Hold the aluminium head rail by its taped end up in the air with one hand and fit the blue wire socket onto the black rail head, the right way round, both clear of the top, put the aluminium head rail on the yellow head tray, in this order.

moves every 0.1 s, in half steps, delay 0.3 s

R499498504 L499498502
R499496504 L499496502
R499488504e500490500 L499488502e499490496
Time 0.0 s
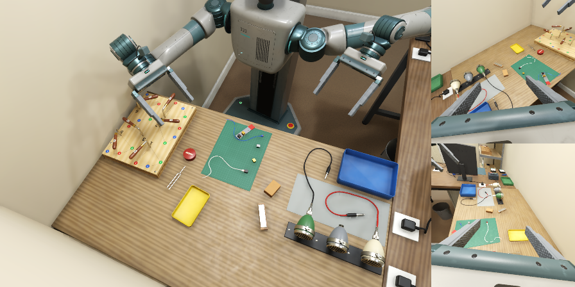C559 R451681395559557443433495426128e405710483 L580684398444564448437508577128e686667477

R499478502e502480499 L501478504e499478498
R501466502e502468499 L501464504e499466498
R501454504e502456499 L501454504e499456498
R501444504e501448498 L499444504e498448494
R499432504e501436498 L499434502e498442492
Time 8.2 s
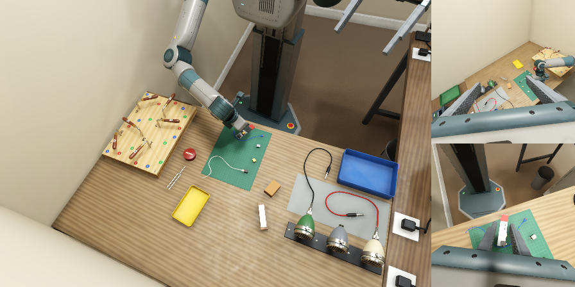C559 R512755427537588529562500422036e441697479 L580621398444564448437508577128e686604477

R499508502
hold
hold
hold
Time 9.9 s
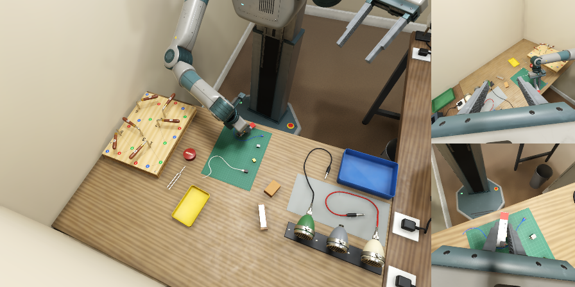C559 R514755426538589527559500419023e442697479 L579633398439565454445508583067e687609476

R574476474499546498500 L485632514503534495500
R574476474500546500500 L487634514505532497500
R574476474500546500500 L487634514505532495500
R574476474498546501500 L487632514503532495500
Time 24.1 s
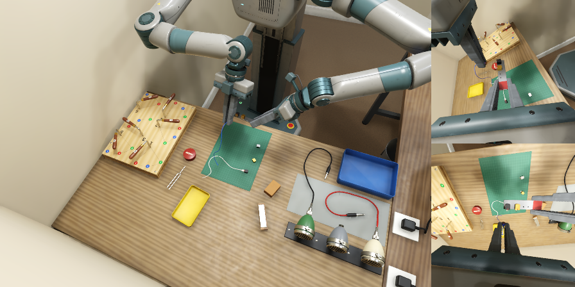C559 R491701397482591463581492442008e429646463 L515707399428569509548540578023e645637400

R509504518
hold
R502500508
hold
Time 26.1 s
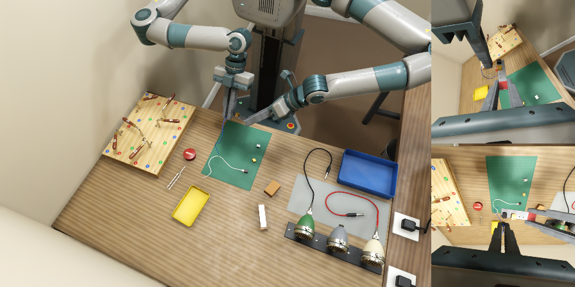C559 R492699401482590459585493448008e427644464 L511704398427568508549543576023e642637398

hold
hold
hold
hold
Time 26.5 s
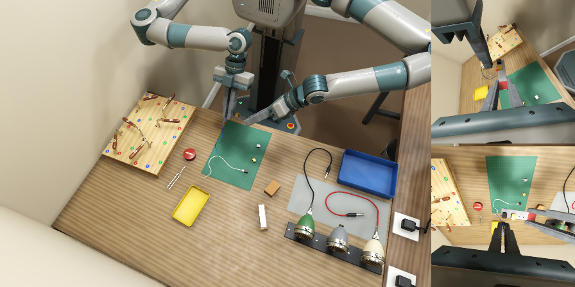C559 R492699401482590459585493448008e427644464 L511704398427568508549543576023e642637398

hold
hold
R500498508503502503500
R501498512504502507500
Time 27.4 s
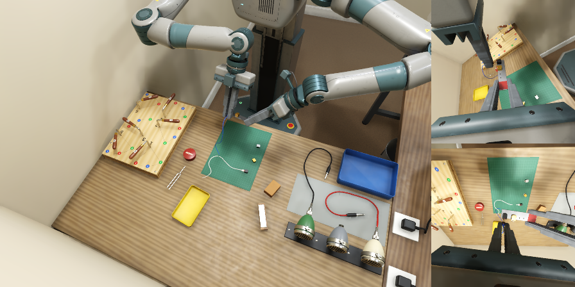C559 R492699402480590461585497448008e429643463 L511704398427568508549543576023e642637398

hold
hold
R501500504
R503500505
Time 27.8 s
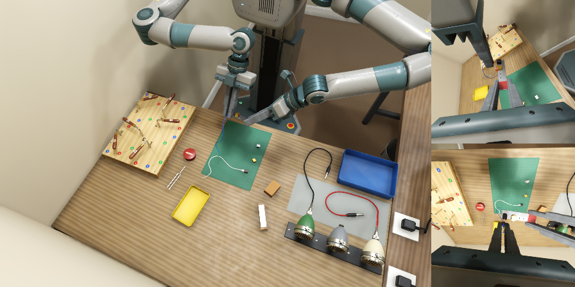C559 R492699402479590461585498447008e429643463 L511704398427568508549543576023e642637398

R504500507
R504500507
R503502510
R503502510
R504502509
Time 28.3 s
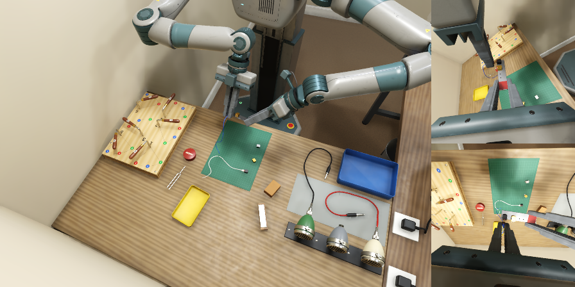C559 R493699402479590462585498447008e430643463 L511704398427568508549543576023e642637398

hold
R504500507
hold
hold
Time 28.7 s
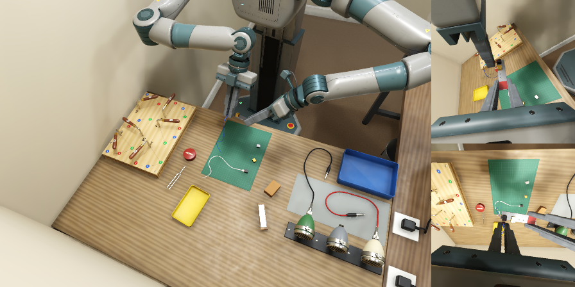C559 R493700403479590461585498447008e430644463 L511705399427568509550543575023e642637398

hold
R504502507501502498500
R505504511
R507504513
R508504514501502498500
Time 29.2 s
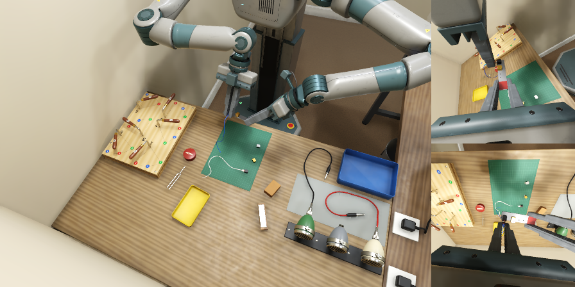C559 R493700403478590461585498447008e430644462 L511705399427568509550543575023e642637398

R508506514503502495500
R510506516503502495500
R510506516503502495500
R510506516503502495500
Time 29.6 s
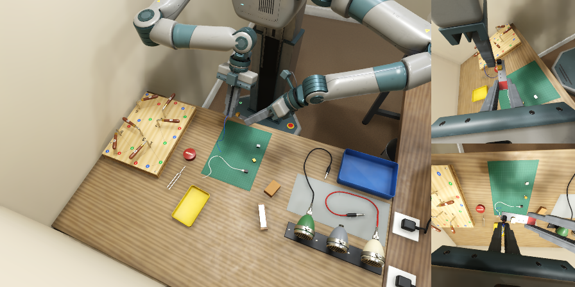C559 R494700404478590462584497446008e430644462 L511705399428569510551543575023e642637397

hold
hold
hold
hold
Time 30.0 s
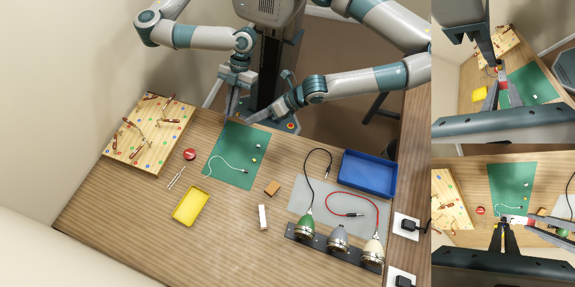C559 R494701405479590462583496445008e430645463 L511705400428569510552543574023e642637397

R503500503502498499500
R501496498502496499500
R498494494501494502500
R498494494501494502500
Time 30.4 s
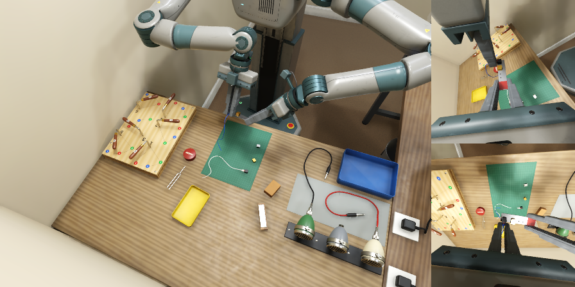C559 R494701406479590462583496444008e430645463 L512705400428569511552542574023e642637397

R497494495
R497494497
R498494499500498500500
hold
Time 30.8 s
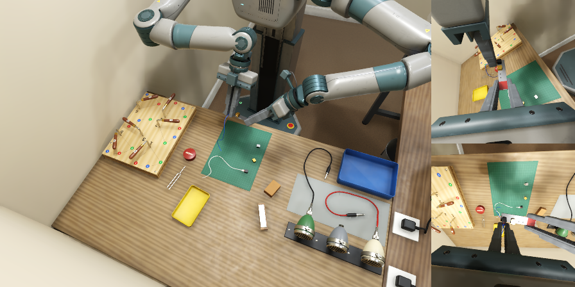C559 R494700404479590462584497446008e430644462 L511705399427568509550543575023e642637398

hold
hold
R499498502498500501510
R499498502498500501508
hold
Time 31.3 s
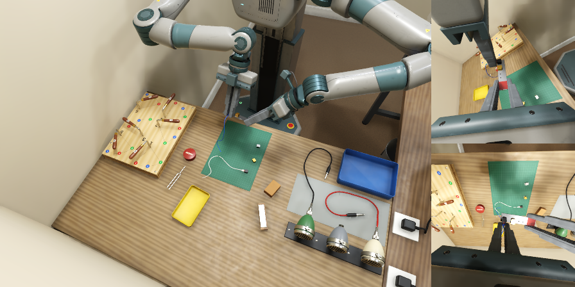C559 R494700404479590462585498447008e430644462 L511704398427568508549544576023e642637398

hold
R502494506
R503484510
R505466519e496460499
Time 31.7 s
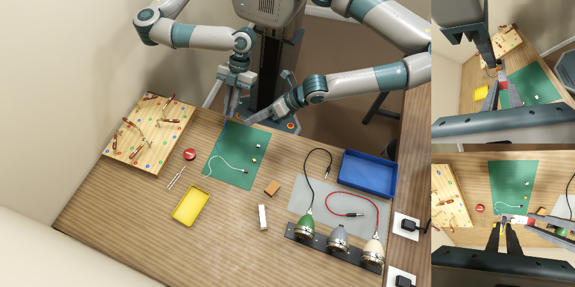C559 R494700403479590462585497447016e430644463 L511704399427568508549543576023e642637398

R502446532e494440500
R489440551e476418510 Le498504499
R465448571e452420529
R439462584 L494498500500498500500
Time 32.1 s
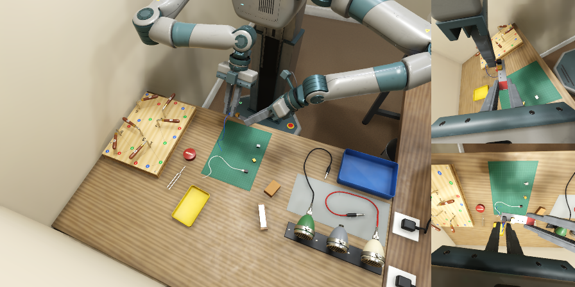C559 R494698404479590462585497447016e430642462 L511704398427568508549543576023e642637398

R423480591 L485500491502492499500
R422492582 L469506477504484499500
R438498564 L452510459508474500500
R461500541 L438516446512466499500
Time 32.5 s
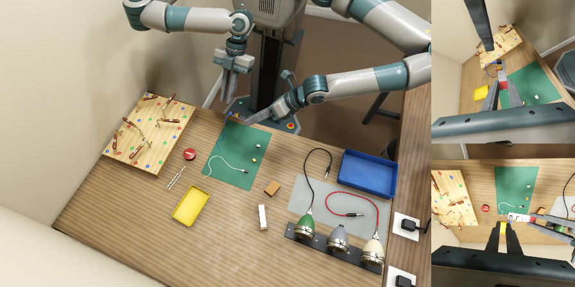C559 R490689414479590461585497447016e423629466 L511704398427568508549543576023e642637398

R481500522 L430518438515462500500e426520462
L427518434515458500500
L426518433515458500500
L426516433514456498500
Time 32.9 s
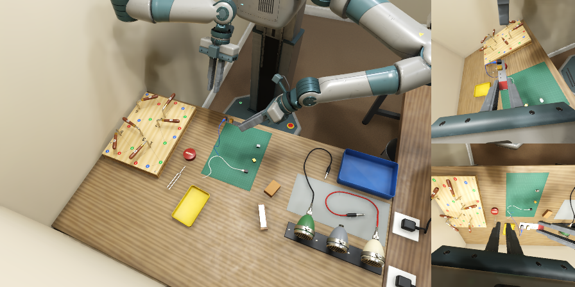C559 R479689425479590461585497447016e412628475 L504706393427568502540540583023e636639394

L424518433514456498500
L424518433512456499500e414532473
L426518433513456501500
L426518433513458501500
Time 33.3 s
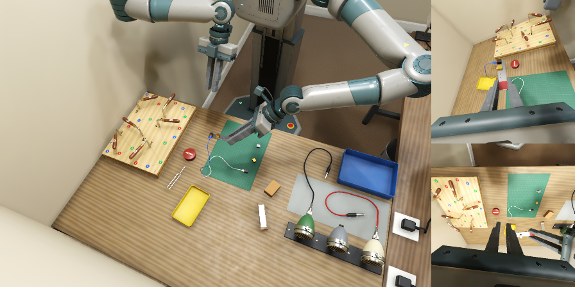C559 R478689426479590461585497447016e411628476 L492710381428569492519531593023e624643388

L428518432515458500500
L426518433514458498500
L429518434514456498500
L427518434514456498500e392522491
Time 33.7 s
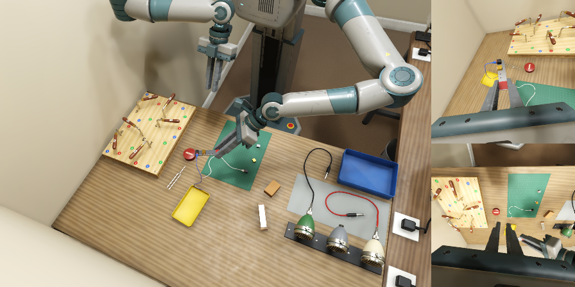C559 R478689426479590462585497447016e412628476 L480713370432570480496524597023e609649384

L429520434514456498500
L432526437515458500500
L440536444514458498500
L453558456512458499500
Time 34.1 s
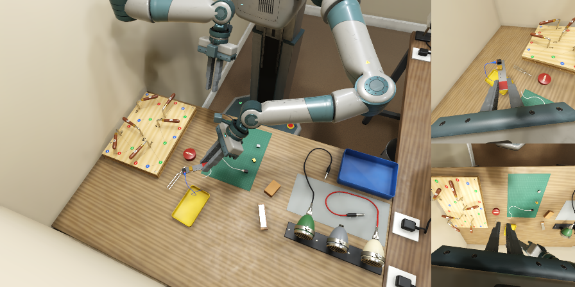C559 R478689426479590462585497447016e412628475 L468717358438573471473515595023e594654382

L471586470512456499500
L488610485512458499500e432564524
L498622492512460499500
L503610497510466499500
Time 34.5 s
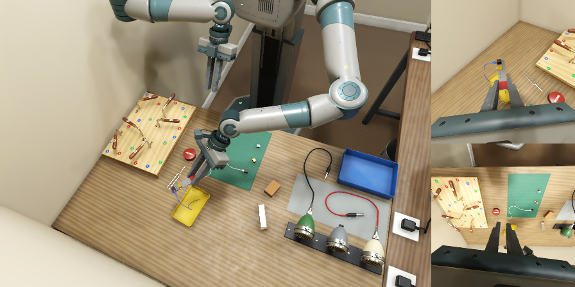C559 R478689426479590462585497447016e412628475 L458723348447577464452507587023e577658383

L504586501508474500500
L503554503504484501500
hold
hold
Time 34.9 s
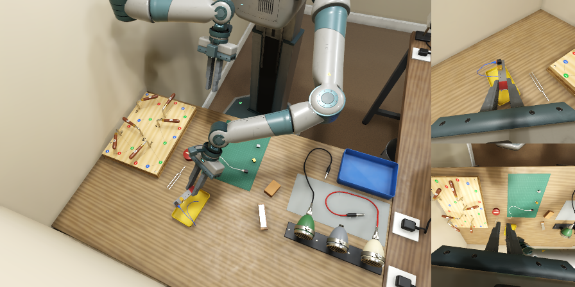C559 R478689426479590462585497447016e412628475 L456742346456580459433502574023e568668387

L501500502500498500500
hold
L501498502
hold
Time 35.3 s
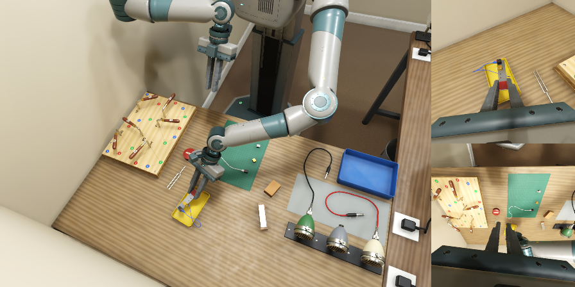C559 R478689426479590462585497447016e412628475 L456749346459581458428500570023e565673389

hold
hold
hold
L501518502
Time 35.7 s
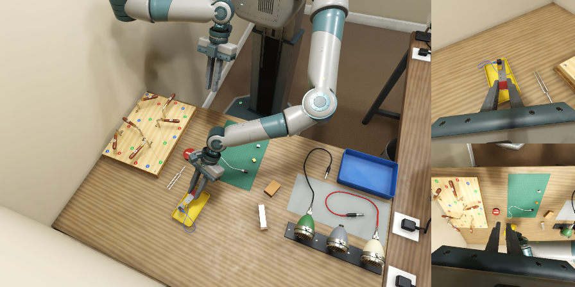C559 R478689426479590462585497447016e412628475 L456749346459581457428500569023e565673389

L501538502
L501552504
L501550504
L501536504
L501522502
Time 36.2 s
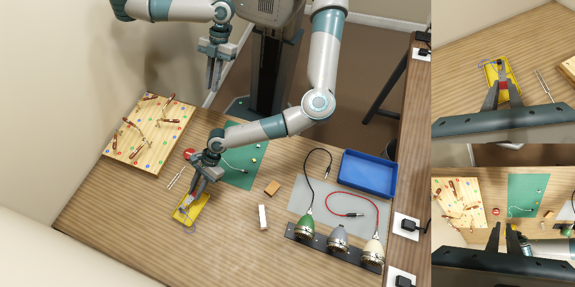C559 R478689426479590462585497447016e412628475 L456753346459581458428500569023e565674390

L501510502
hold
hold
hold
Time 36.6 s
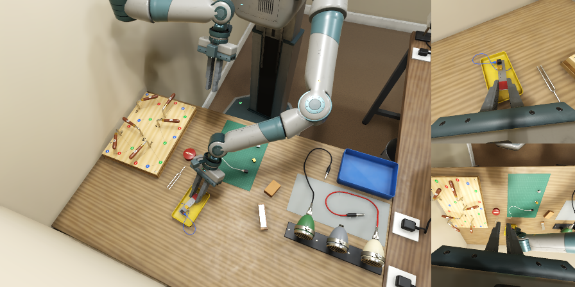C559 R478689426479590462585497447016e412628475 L456759346459581457428500569023e564678392

hold
hold
hold
hold
L502496501
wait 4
L499498502500500500510
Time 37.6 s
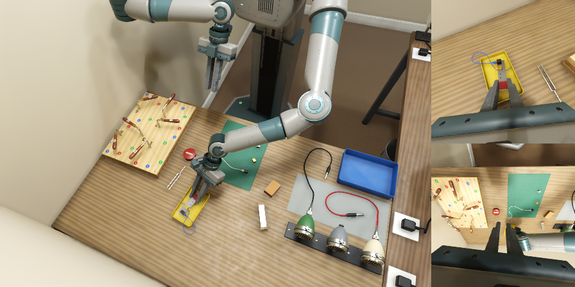C559 R478689426479590462585497447016e412628475 L456759346459581457428500569023e563678392

hold
hold
hold
hold
hold
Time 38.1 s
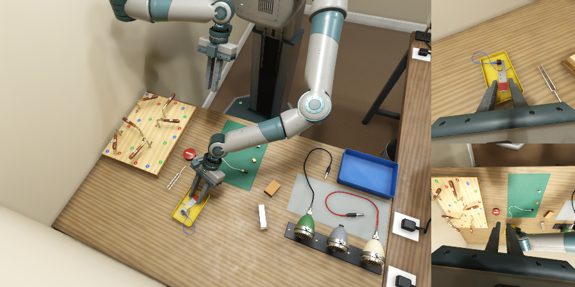C559 R478689426479590462585497447016e412628475 L456759346459581458428500569033e563678392

L501492502
L501482504
L503466505
L509446510e512470484
L515428517500500500527
L523412525
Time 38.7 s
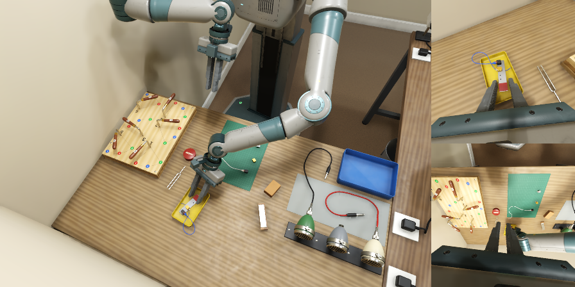C559 R478689426479590462585497447016e412628475 L456759346459581458428500569033e563678392

L529406530
L530406536
L527418532
L521438525
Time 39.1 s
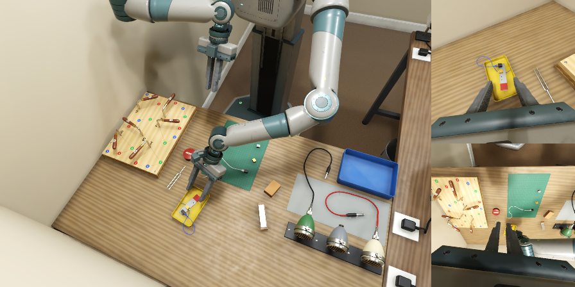C559 R478689426479590462585497447016e412628475 L458748348459581457428500569060e568673389

L512460515
L506478509
hold
hold
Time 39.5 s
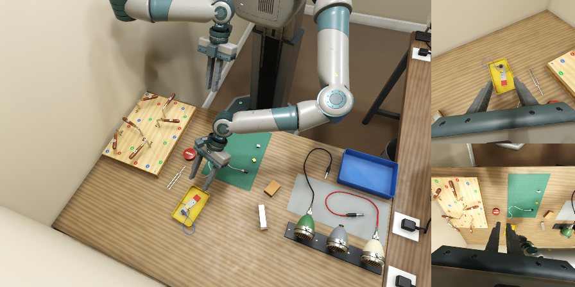C559 R478689426479590462585497447016e412628475 L463735352459581457428500569060e574667386

hold
hold
hold
hold
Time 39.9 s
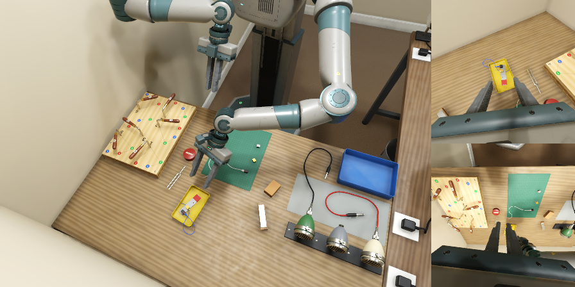C559 R478689426479590462585497447016e412628475 L464732353459581458428500569060e575666385

hold
hold
hold
hold
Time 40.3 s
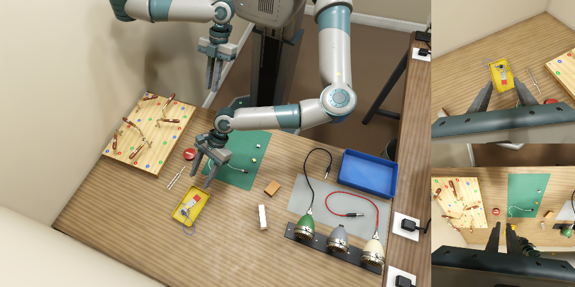C559 R478689426479590462585497447016e412628475 L464732353459581458428500569060e575666385

hold
hold
